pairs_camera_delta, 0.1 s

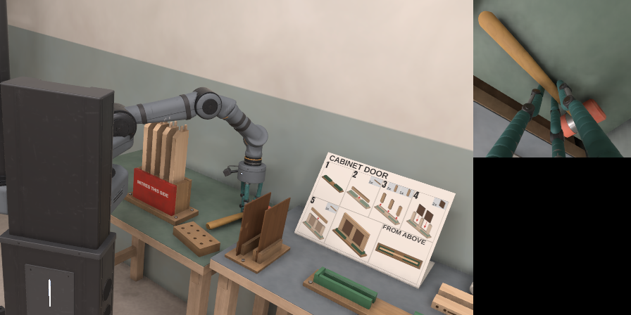R 38 214 1662, -10 96 25, -66 -25 71, 31. Base. Camera 1503, 12 -93 -34

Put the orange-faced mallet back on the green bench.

position x=+0 y=-2 z=-1 rotation rx=+0.1 ry=+0.0 rz=-0.1 grip=-30 | base forward=+0 left=+0 turn_left=+0.0
